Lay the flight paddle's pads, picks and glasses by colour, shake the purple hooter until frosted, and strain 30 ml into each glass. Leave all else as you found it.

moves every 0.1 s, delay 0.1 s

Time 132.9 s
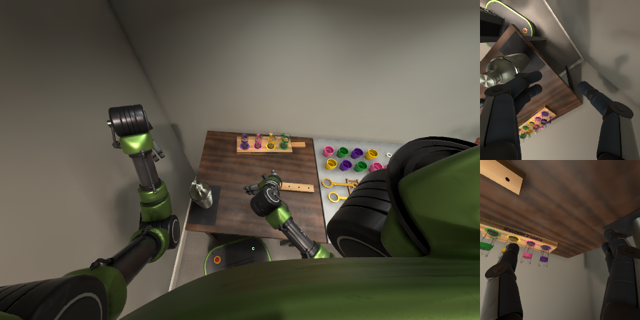C559 R522684329477584550419511443126t500425646i512574646m488574647e582645232 L419641343500600500434499575056t500537646i512465646m488465646e439647270 E485560

R454510475515490511500
R452508477516489513500
R451507478516490514500
R452505479515490516500
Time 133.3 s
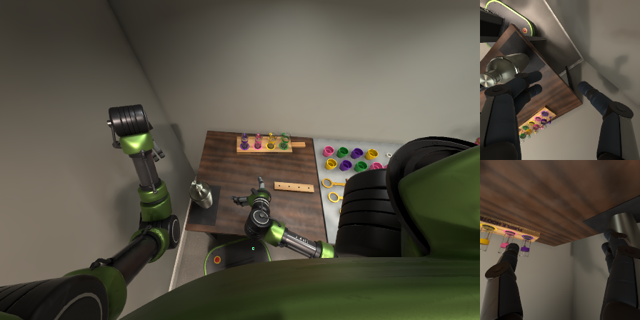C559 R507687321463571560424513437126t500425646i512574646m488574647e594643244 L419641343500600500434499575056t500537646i512465646m488465646e439647270 E485560

R454505480515492517500
R458505481514492518500
R461505482514494519500
R463504483514494519500
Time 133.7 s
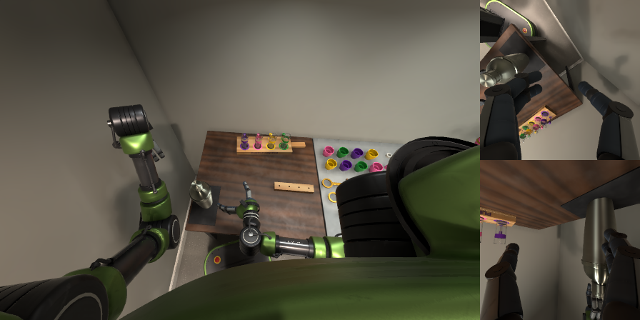C559 R491689314446552566428511432126t500425646i512574646m488574647e593646258 L419641343500600500434499575056t500537646i512465646m488465646e439647270 E485560

R466505484513495520500
R469506485513496520500
R472508486513496520500
R475509487512496520500
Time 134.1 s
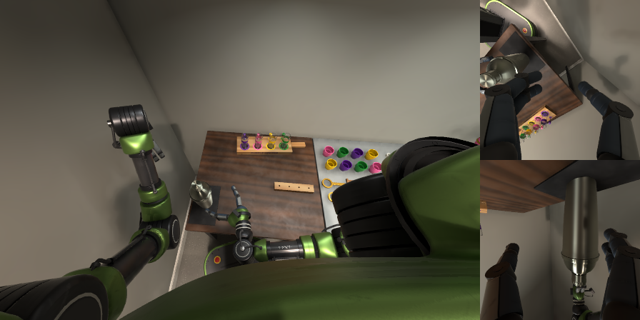C559 R479690310433527569430506429126t500425646i512574646m488574647e586649264 L419641343500600500434499575056t500537646i512465646m488465646e439647270 E485560

R480509489511496517500
R485508491509497514500
R491506494
hold
